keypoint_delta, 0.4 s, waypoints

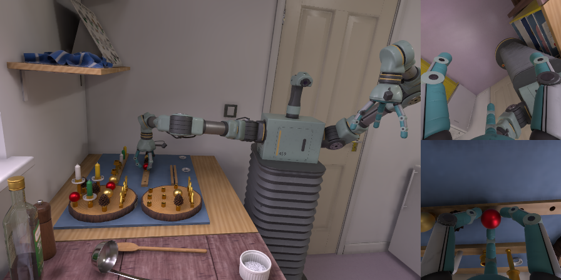R -294 513 1252, 0 100 0, -40 0 -92, 40, tips 0 -27 147, 24 14 147, -25 14 147. L 586 150 859, 0 100 0, -100 0 1, 142, tips 0 82 147, 71 -41 147, -71 -41 147. Base. Camera 568, 2 27 96, 100 -8 0

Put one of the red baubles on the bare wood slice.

R500500500492500482508500517t500503500i496498499m507496500 L500500500 B500500500
